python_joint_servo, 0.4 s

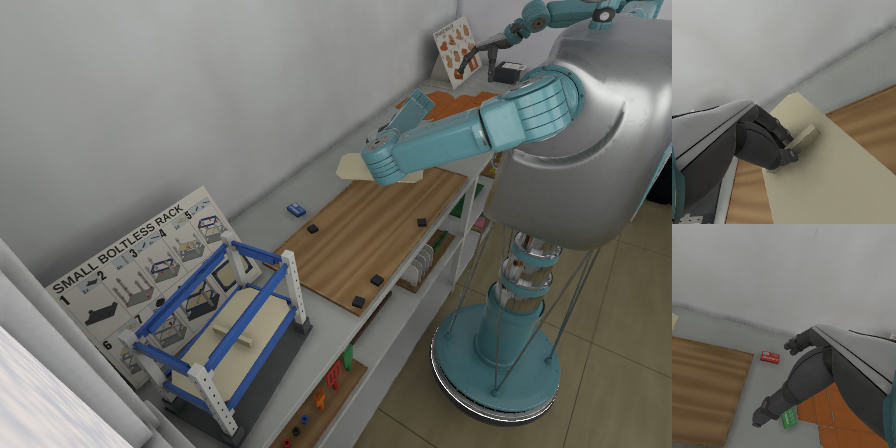R joints 57 91 -54 133 69 -50 67, 412 -301 354, 8 39 -92, 99 -15 2, 96, tips 15 -12 123, 21 106 124, 4 106 125. L joints 62 24 -79 103 25 -101 99, 485 111 192, 1 -1 -100, -88 -48 0, 5, tips 15 -36 125, 22 -56 126, 4 -56 126. Torso joints 405. Base. Camera -159 935 835, 55 -52 -65, -72 -69 -6
right.servo_j([0.991, 1.587, -0.938, 2.326, 1.200, -0.873, 1.169])
right.gripper.move(0.096)
right.move_thumb(0.015, -0.012, 0.123)
right.move_index(0.021, 0.106, 0.124)
right.move_middle(0.004, 0.106, 0.125)
left.servo_j([1.083, 0.424, -1.372, 1.805, 0.434, -1.763, 1.731])
left.gripper.move(0.005)
left.move_thumb(0.015, -0.036, 0.125)
left.move_index(0.022, -0.056, 0.126)
left.move_middle(0.004, -0.056, 0.126)
torso.move(0.405)
base.move(0.000, 0.000, 0.000)

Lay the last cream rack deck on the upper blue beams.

right.servo_j([0.992, 1.586, -0.937, 2.326, 1.200, -0.875, 1.169])
left.servo_j([1.084, 0.674, -1.264, 2.012, 0.528, -1.873, 1.776])
left.gripper.move(0.000)
left.move_thumb(0.016, -0.048, 0.121)
left.move_index(0.021, -0.051, 0.125)
left.move_middle(0.004, -0.051, 0.124)
